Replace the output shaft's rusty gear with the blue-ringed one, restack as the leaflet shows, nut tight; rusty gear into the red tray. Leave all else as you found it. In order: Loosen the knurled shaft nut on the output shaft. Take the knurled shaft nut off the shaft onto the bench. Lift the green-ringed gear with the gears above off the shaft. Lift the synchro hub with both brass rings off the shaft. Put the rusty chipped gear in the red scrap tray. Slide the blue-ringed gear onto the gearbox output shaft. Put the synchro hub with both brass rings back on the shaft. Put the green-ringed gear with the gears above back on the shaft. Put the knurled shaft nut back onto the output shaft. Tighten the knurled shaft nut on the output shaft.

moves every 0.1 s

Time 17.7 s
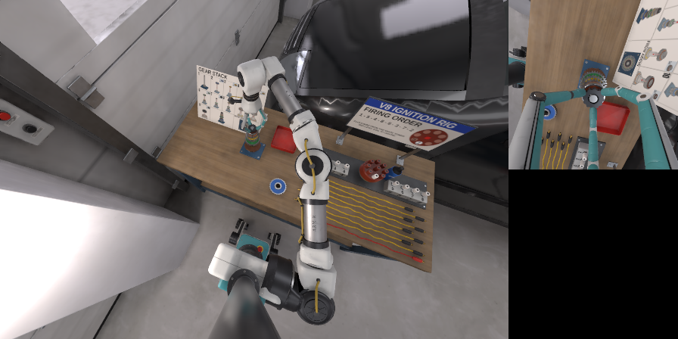C570 R499675368500600500549500587035t500477698i520512699m479512699e547618293

R500498498500429500500t500499500i500499500m501500500
R500499498500442500500i501500500m500501500
R500499498500463500500t500499500i502500500m499501500
Rt500498500i502500500m499501500
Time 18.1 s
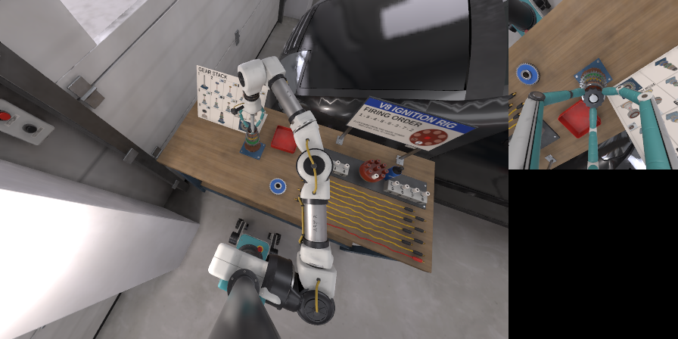C570 R499675368500600500491500600040t500475698i523513699m476513699e547618294

Rt500498500i502501500m498501500
Rt500493501i506503500m495503500
hold
hold
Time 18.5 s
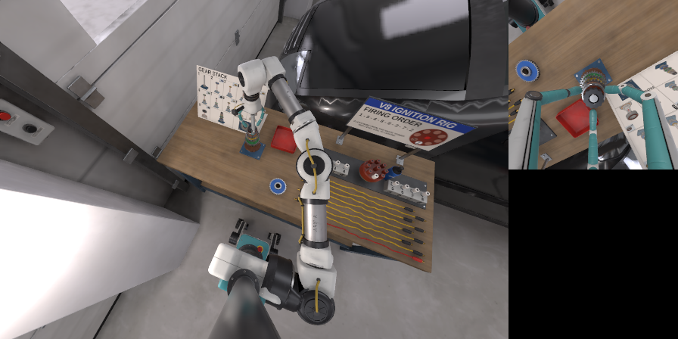C570 R499675368500600500488500599052t500468699i529516700m472516699e547619294

R499499499500515499500t500498500i501501500m499501500
R499499499500537499500
R499499499500556500500
R499499499501566500500
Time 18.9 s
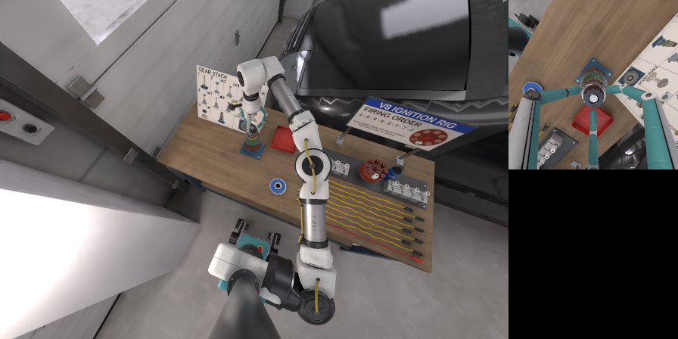C570 R499675368500600500531500595054t500467699i529517700m471516699e546619294

R500499499501569500500
R500499498501570500500
R499499498500570500500
R499499499500571500500e497497499
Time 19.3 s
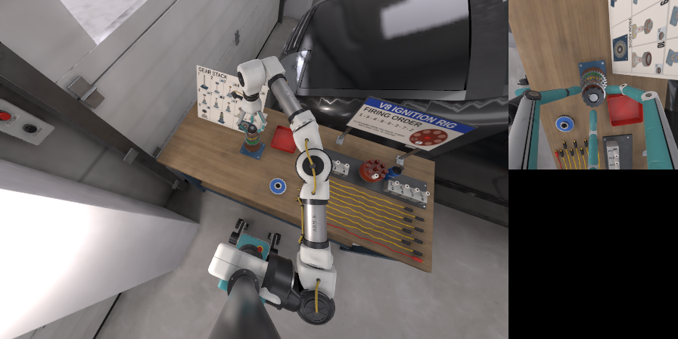C570 R499675368500600500590500543054t500467699i529517700m471516699e547618293

R499499499500571500500
R499499499501571500500
R499499498501570500500
R499499499501570500500
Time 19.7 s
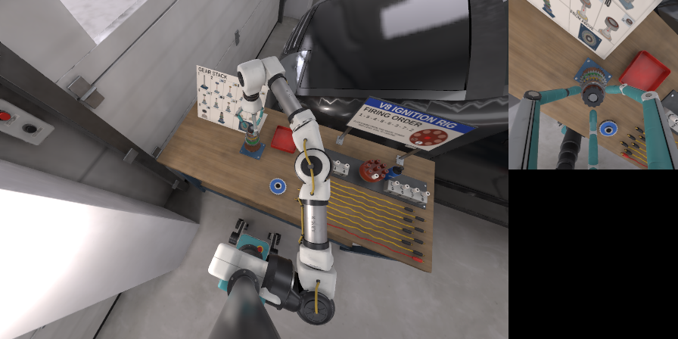C570 R499675368501600500593500463054t500467699i529517700m471516699e546616293

R499499499500571500500
R499499499500571500500
R499499499500571500500
R499499499501571500500
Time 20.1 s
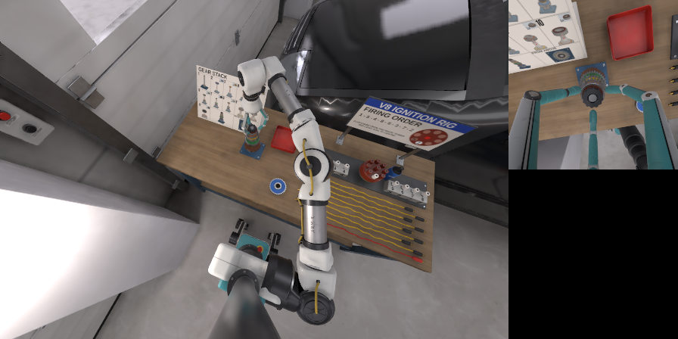C570 R499675368500600500536500407054t500467699i529517700m471516699e546615292

R499499498501571500500
R499499498501571500500
R499499499500570500500
R499499499500570500500e494498499
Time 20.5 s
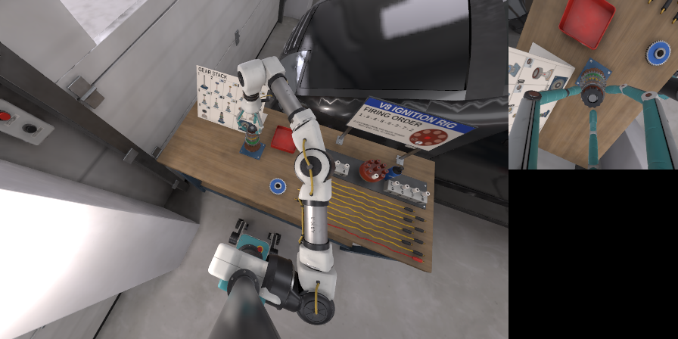C570 R499675368500600500457500410054t500467699i529517700m471516699e546614292

R499499499500571500500
R499499499500571500500
R499499498500571500500
R499500499500571500500
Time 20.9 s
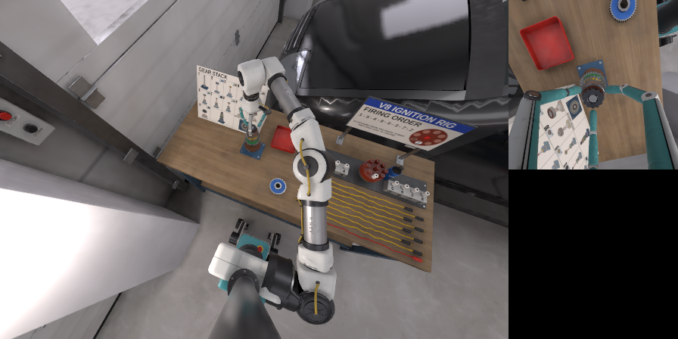C570 R499675369500600500404500471054t500467699i529517700m471516699e545613292

R499499499501571500500
R499499498501570500500i499500500
R499499498501570500500t500506500i495497500m505497500
R500499499500570500500t500511500i490494500m510494500
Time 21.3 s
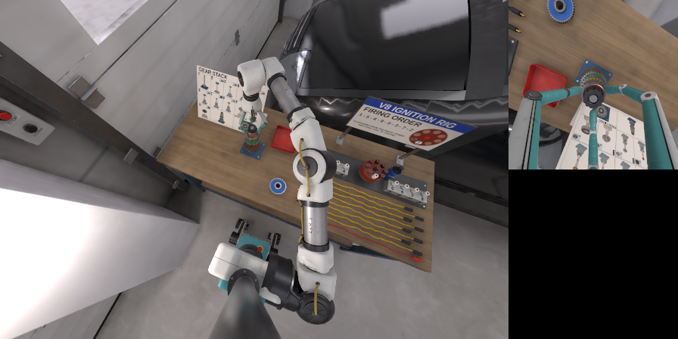C570 R499675369501600500413501550047t500470699i526515700m474515699e545611291

R499499499500557500500t500511500i490494500m510494500
R499499499500535500500t500501500i498499500m502499500
Rt500505498i491496497m508494497
Rt500513495i481491493m517488493
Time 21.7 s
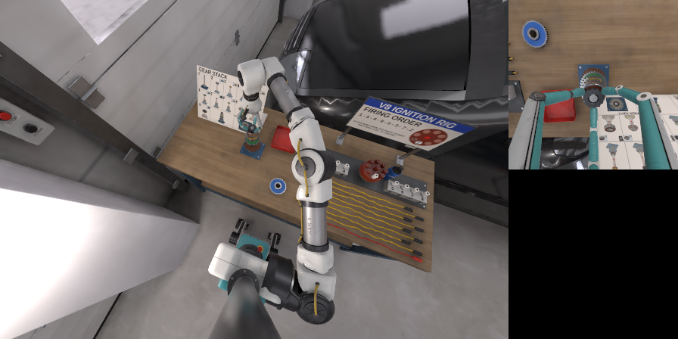C570 R499675369501600500440501580037t500475699i522512699m478514699e544611291

Rt500519494i475487490m524484490
hold
R499498499500495500500t500520494i472486489m527482489
R499498499500475500500
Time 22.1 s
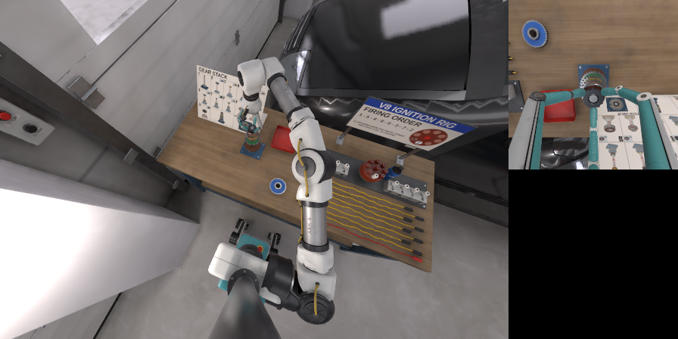C570 R499675369501600500437501578035t500477698i520512699m479512699e544611291

R499498499500453500500e500503500
R500498499500438500500i474485490m528484489
R500498499500432500500
R500498499500430500500
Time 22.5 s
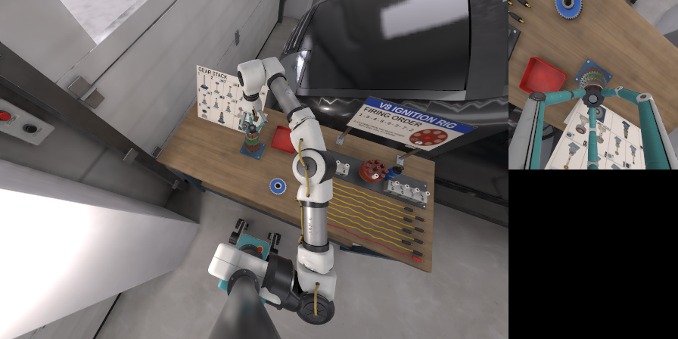C570 R499675368500600500402500520035t500477698i520512699m478512699e544611291

R500498499500429500500
R499498499500429500500
R499499499500429500500i475484490m529485489
R499499499500429499500
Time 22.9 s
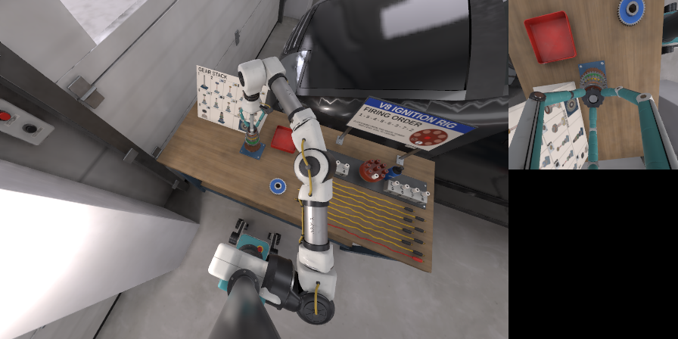C570 R499675368500600500419500442035t500477698i520512699m478512699e546613291

R498498498500429499500
R498498498500429499500
R498498498500430500500
R498498498499430500500
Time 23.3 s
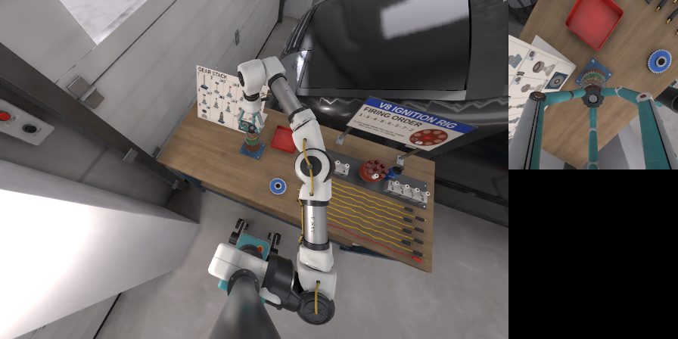C570 R499675368500600500487500401035t500476698i520511699m478512699e546614292

R498498498499429500500
R498499498500429499500
R498499497500429500500e499503501
R499499497500429500500
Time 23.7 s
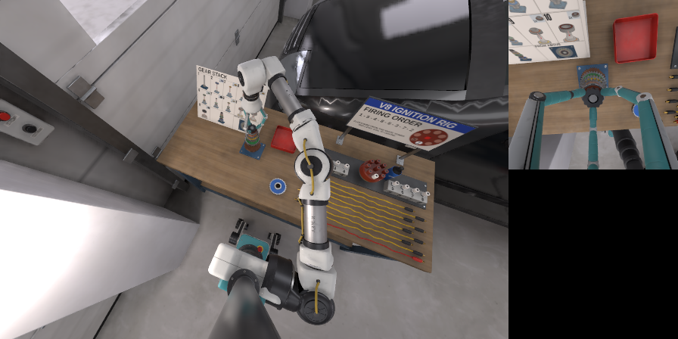C570 R499675368500600500564500423035t500476698i520511699m479512699e546616292

R499498497500429500500
R499499497500429499500
R499499497500429499500
R499499497500429499500
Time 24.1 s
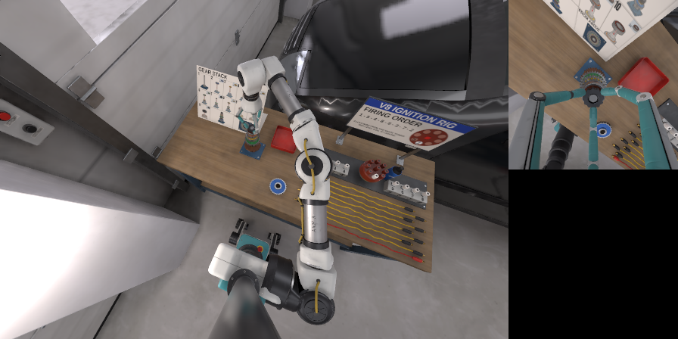C570 R499675368500600500600500494035t500476698i521511699m479512699e546616293

R499498498499429500500
R500498498499429500500i473485489m527484489
R500499498499429500500
R500499497500429500500
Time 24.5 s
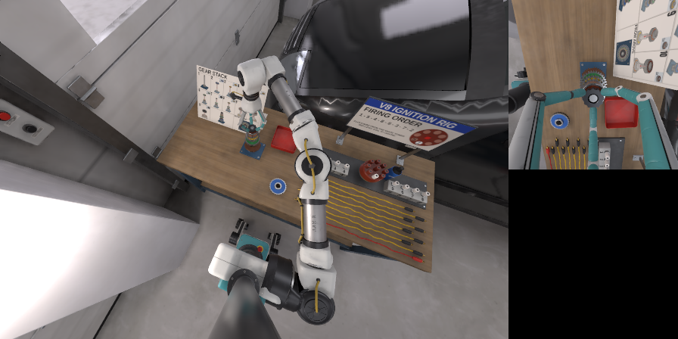C570 R499675368500600500579500561035t500477698i520512699m479512699e546618293

R500499497500429500500t500514496i481489493m520488493
R500498498500429500500t500504499i494497498m506497498
R500499498500434500500t500499500i501500500m499500500
R500499498500454500500t500499500i501500500m499501500
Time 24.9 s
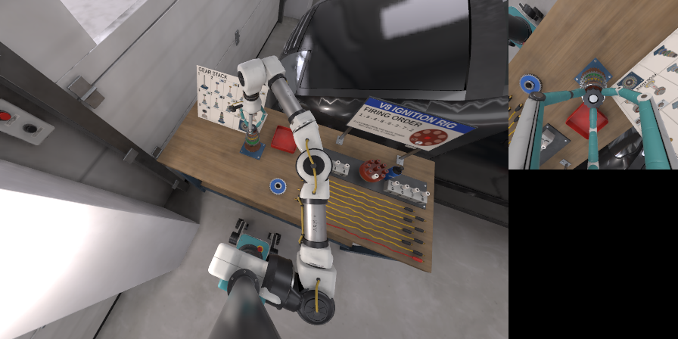C570 R499675368500600500502500600038t500475698i522513699m477513699e547619294

Rt500498500i502500500m499501500
Rt500498500i502500500m499502500
Rt500493500i506503500m495503500
Rt500494501i506503500
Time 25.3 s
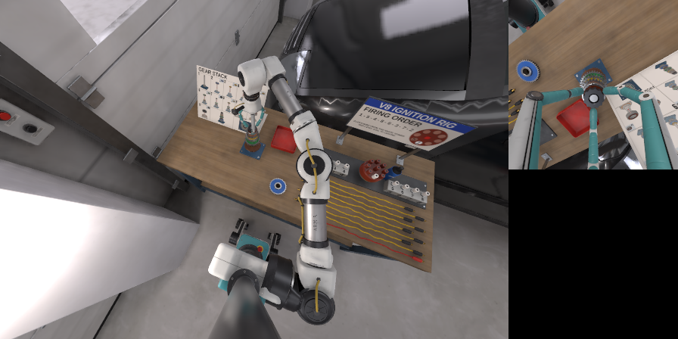C570 R499675368500600500489500599047t500470698i526515699m474515699e547619294

Rt500495501
R499499499500507499500
R499499499500527499500m499500500
R499499499500548500500e497497500
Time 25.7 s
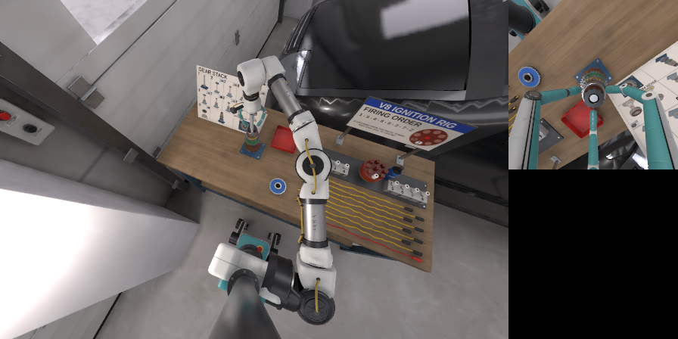C570 R499675368501600500506500600053t500467699i529517699m472516699e546619294

R499499499501563500500t500499500
R500498499501568500500
R499498498501570500500
R499499499500571500500
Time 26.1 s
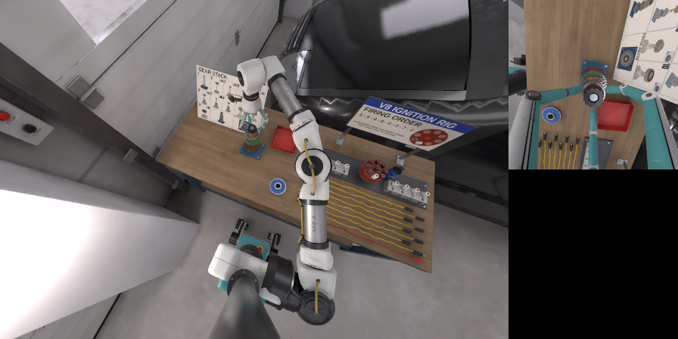C570 R499674368501600500574500567054t500467699i529517699m471516699e546617293

R499499499500571500500
R499499499500571500500
R499499499501570500500
R499499498501570500500
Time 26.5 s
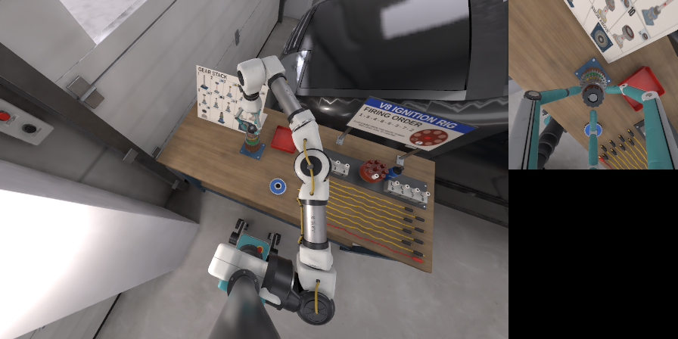C570 R499674368500600500600500501054t500467699i529517699m471516699e546617293

R499499498501571500500
R499500498500571500500
R499500499500571500500
R499500499500571500500
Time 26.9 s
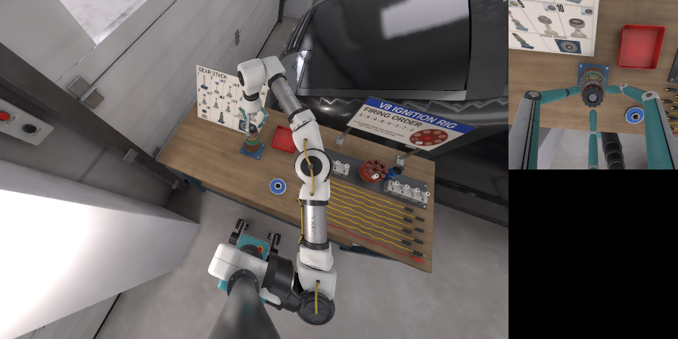C570 R499675368500600500561500421054t500467699i529517699m471516699e546616293

R499499499501571500500e495496499
R499499499501570500500
R499499498501570500500
R499499498500571500500
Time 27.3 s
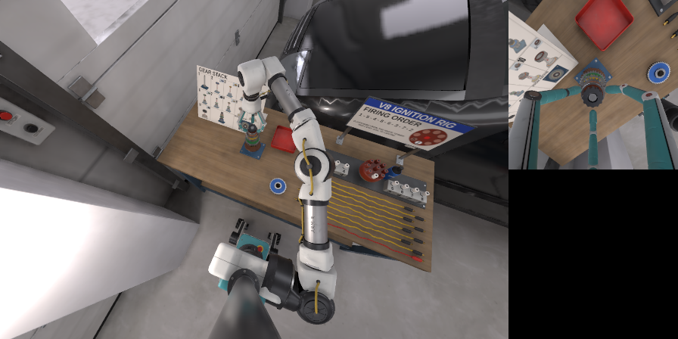C570 R499675369500600500484500401054t500467699i529517699m471516699e546614292

R500499499500571500500
R499499499500571500500
R499499499500570500500
R499499499500571500500
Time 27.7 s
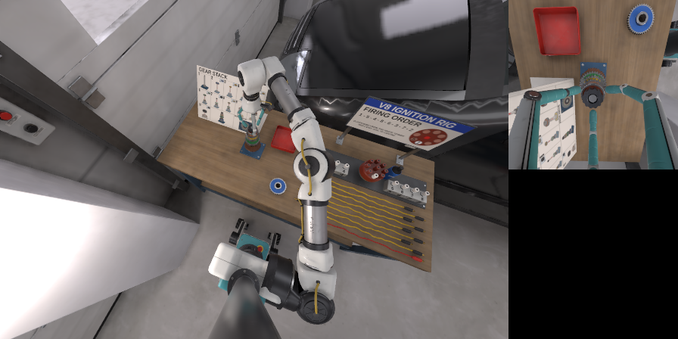C570 R500675369500600500417500444054t500467699i529517699m471516699e545614292

R499499499500571500500
R499499499501571500500
R499499499501570500500
R499499498501570500500t500504500i497498500m503499500e495496499
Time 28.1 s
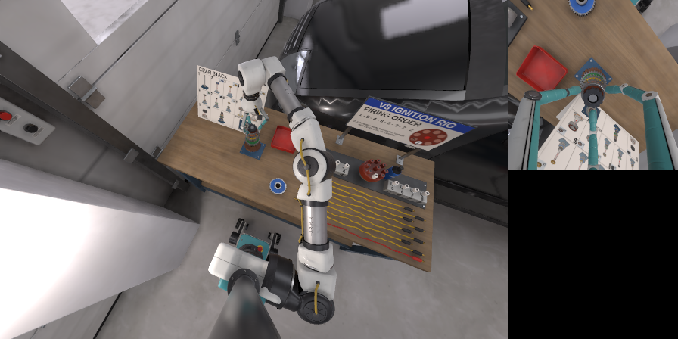C570 R499675369500600500403500523054t500467699i529517699m471516699e545613292

R499499498500571500500t500509500i492496500m508496500
R499499498500564500500t500512500i490494500m510494500
R499499499500544500500t500510500i490495500m509494500
Rt500503499i496498499m505496499
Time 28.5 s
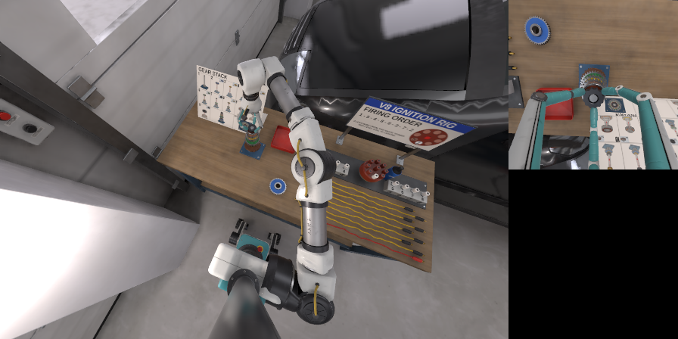C570 R499675368501600500437501578038t500475700i522512700m478514700e544610290

Rt500509496i487494495m512490495
Rt500515494i480490492m519486492
Ri481490493
Rt500517495i479489492m521485492
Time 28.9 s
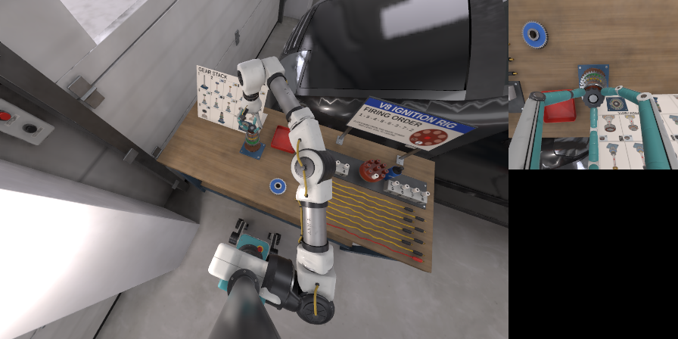C570 R499675368501600500440501580036t500476698i521512699m479514699e543611290

R500498499500484500500t500520494i475487491m525483490
R500498499500462500500t500517495i478489492m522484491
R500498499500443500500t500514496i483490494m518487493
R500498499500433500500m519489493
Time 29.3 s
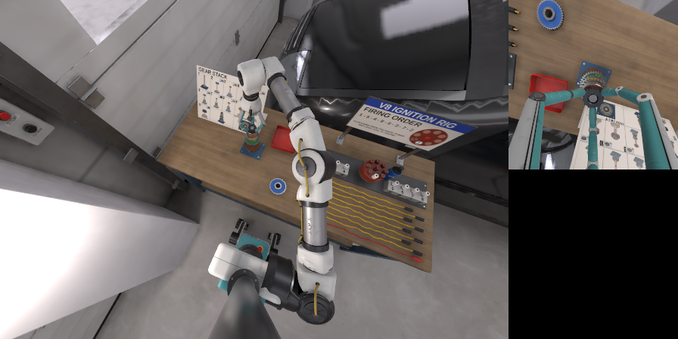C570 R499675368500600500412500547036t500476698i520513699m478512699e544611291

R500498499500430500500i484489494
R499498499500430500500i483488494m520489493
R499499499500430500500
R499499499500429500500t500517495i480487492m523487491
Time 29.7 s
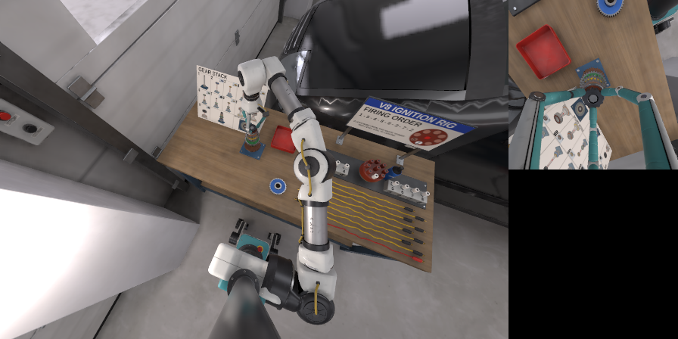C570 R499675368500600500405500468036t500476698i520512699m478512699e545613291

R499498498500429499500t500518495i479486492m524486491
R499498498500429499500t500514496i484489494m519489493
R499498498500429499500e497504502
R498498498499429500500
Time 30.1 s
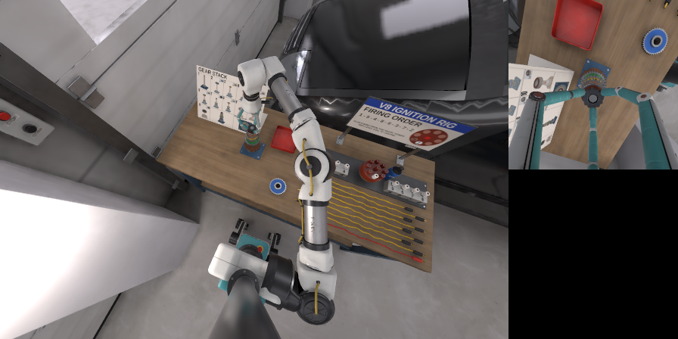C570 R499675368500600500459500409036t500476698i520512699m478512699e546614292

R498498498500429500500
R498499498500429500500
R499498498500429500500t500516496i481488493m521489493
R499498498500429499500t500519495i478487492m524487491
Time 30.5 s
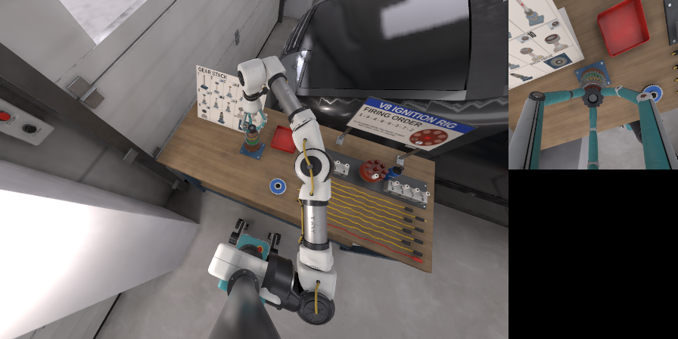C570 R499675368500600500539500408036t500475699i521511699m479512699e546615292

R499499498500429499500t500522493i475485490m526485489
R499498498500429500500m527485489
R499498498500429500500
R499498498500429500500
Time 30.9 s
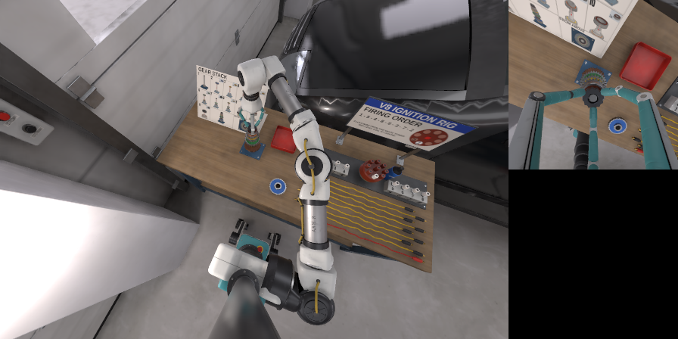C570 R499675368500600500594500466035t500476698i521511699m479513699e546616292

R499498497500429499500t500520494m525485490
R499498497500429499500t500514496i482489493m518488493
R499498497499429499500t500517495i479487492m521487492e497503502
R499498498499429500500t500519494i476485490m524485490
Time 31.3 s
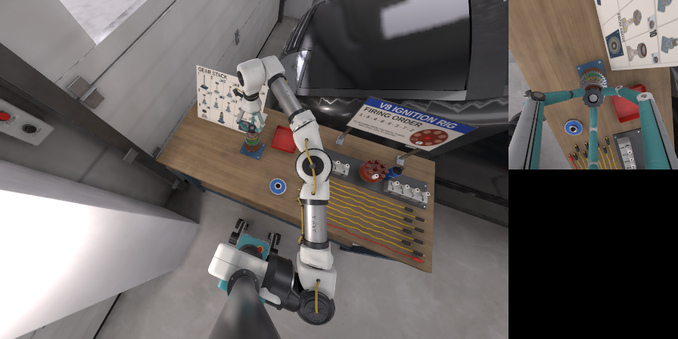C570 R499675368500600500593499537036t500476698i521512699m479513699e547617293

R500498498499429500500t500521493i474484489m526484489
R500498498500429500500t500519495i476486491m524485491
R500498498500430500500t500508498i489493497m511493497
R500498498500430500500t500499500i501500500m500500501
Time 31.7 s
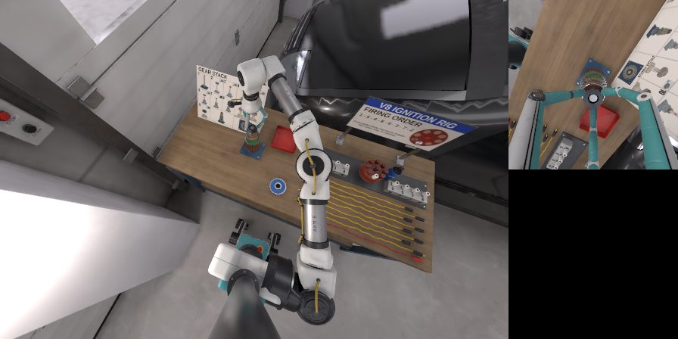C570 R499674368500600500527500596036t500476698i521512699m478513699e547618293

R500499498500446500500t500499500m499501500
R500499498500468500500t500498500i502500500
Rt500498500i502500500m499501499
Rt500496500i503501500m497502500
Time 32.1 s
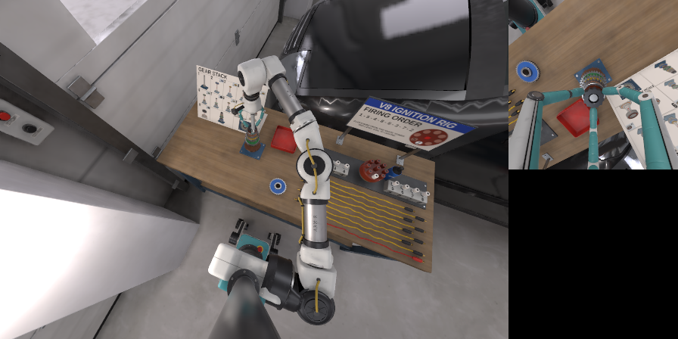C570 R499674368500600500489500599041t500473698i524513699m477514699e547619294

R499499499500499499500t500495501i506503500m495503500
Rt500495501i505503500
Rm497501500
R499499499500500500500t500498500
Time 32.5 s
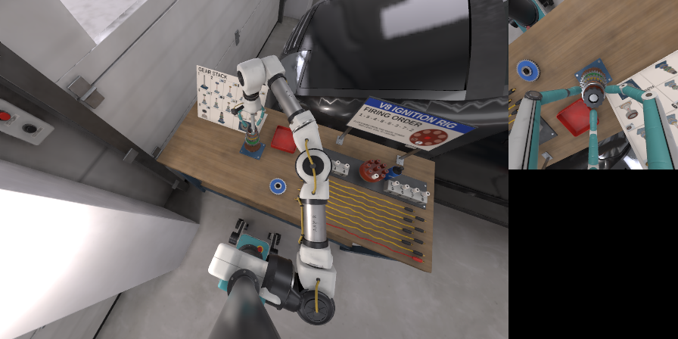C570 R499674368501600500489500599052t500468699i529516699m472516699e546619294

R499499498500507500500
R499499498500527500500
R499499498500548500500
R499499499500563500500
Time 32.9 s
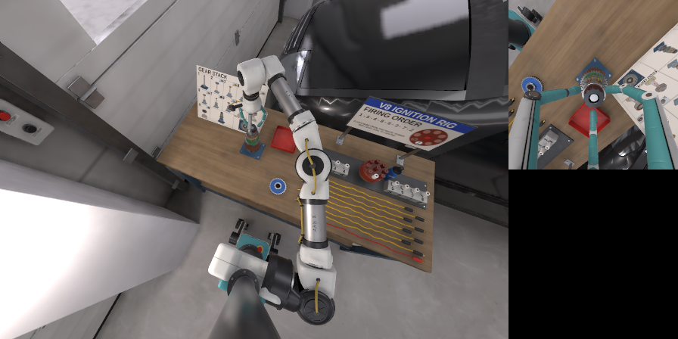C570 R499674368501600500514500599053t500467699i529516699m472516699e546618294

R499500499501568500500
R499500499501570500500e499498499
R499500499501570500500
R500499499500571500500
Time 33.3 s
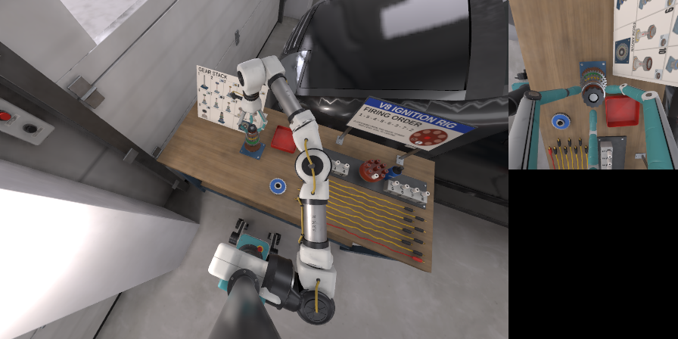C570 R499675369501600500586499551053t500467699i529516699m472516699e546618294

R499500499500571500500
R499500499501571500500
R499499498501571500500
R499499498501571500500
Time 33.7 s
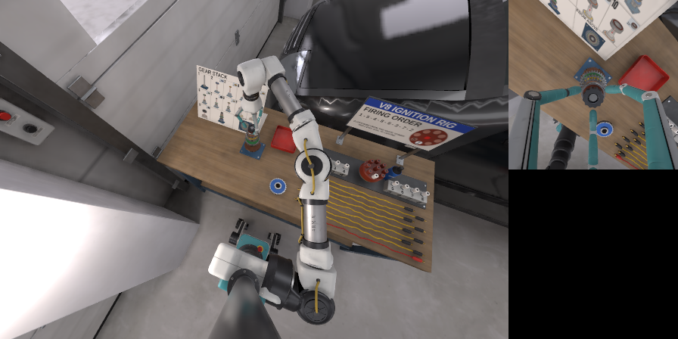C570 R499675369500600500596500471053t500467699i529516699m472516699e546617293

R499499499500571500500e497498499
R499500499500570500500
R499499499500570500500
R499500498501570500500
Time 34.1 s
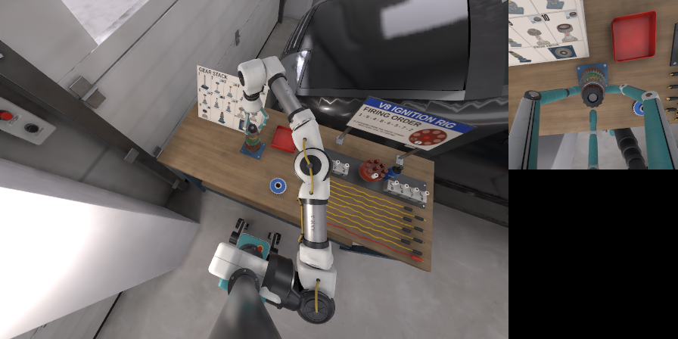C570 R500676369500600500544500410053t500467699i529516699m472516699e546616293

R499500499501571500500
R499500499501571500500
R499499498500571500500
R499500499500571500500
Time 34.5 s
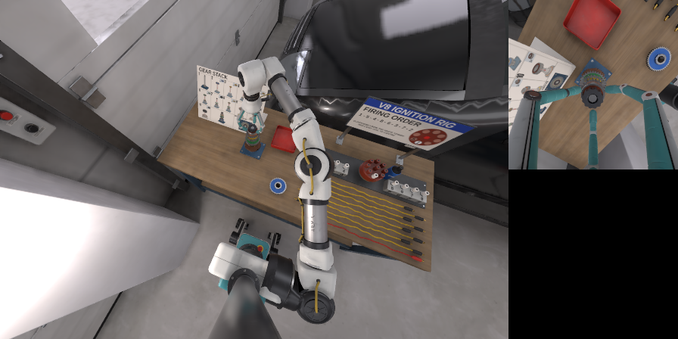C570 R500676369500600500464500407053t500467699i529516699m472516699e546615293

R499499499500571500500
R499499499500571500500e496498498
R499499499500571500500
R499499498501570500500
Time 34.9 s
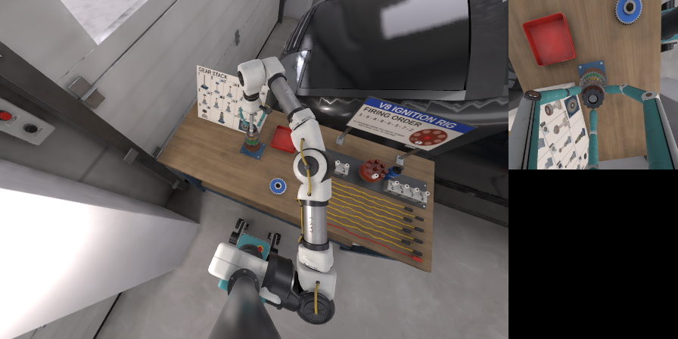C570 R499675369500600500407500463053t500467699i529516699m472516699e545613292

R499500499501570500500
R500499498500571500500
R499500499500571500500t500503500i497499500m503499500
R499500499500571500500t500509500i492496500m508496500
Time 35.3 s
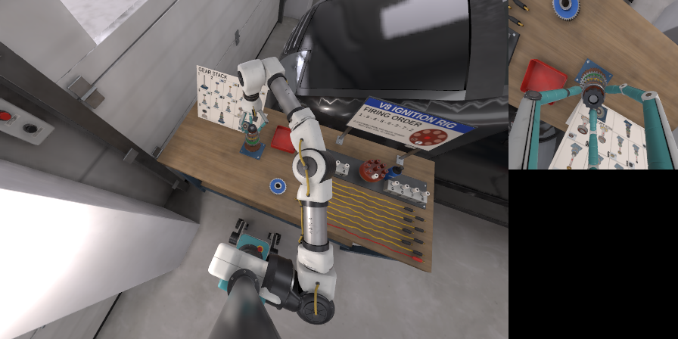C570 R499675369501600500410501543050t500469699i528516699m473516699e544612291

R499500499501564500500t500511500i490495500m510494500
R499499498501543500500t500511500i490495500m509495500
R500499498500522500500t500503499i496498499m505496499
Rt500511496i485492494m515489494
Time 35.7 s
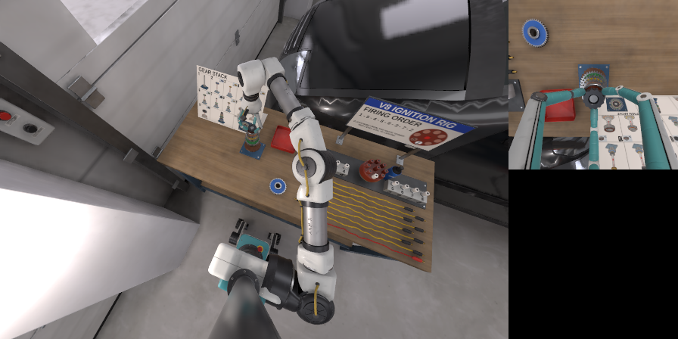C570 R499675369501600500439500579038t500475699i522513700m478515700e544611291

R499500499t500514495i480489492m519485492
hold
Rt500516495i478489492m521484491
R499499498500484500500t500519494i475487491m525482490
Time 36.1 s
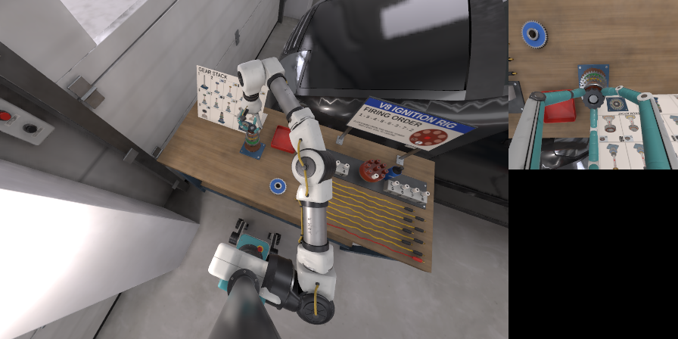C570 R499676368501600500439501579036t500476699i521512699m479513699e544611291

R499499498500461500500t500520493i473486489m527481488
R499498498500443500500i474485489m527482488
R500498499500434500500i476483490m529484488e499504502
R500498499500431500500i477483490m530485488
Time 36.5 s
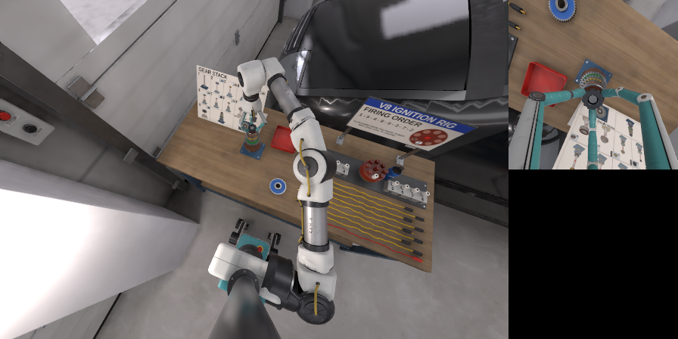C570 R499676368500600500404500528035t500476698i519513698m478512699e545612291

R500498499500429500500
R499498499500429500500
R499498499500429500500
R499498499500429499500
